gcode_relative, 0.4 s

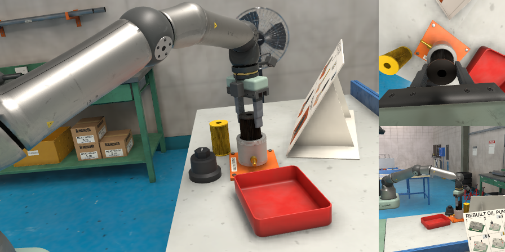R 614 -426 986, 0 0 -100, -77 -64 0, 55. Base. Camera -326 -389 1315, 94 13 -33, 9 -99 -13

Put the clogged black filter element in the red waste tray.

G91 G1 X-12.5 Y-1.7 Z62.2 A0.2 B0.1 C-0.9 S45.6
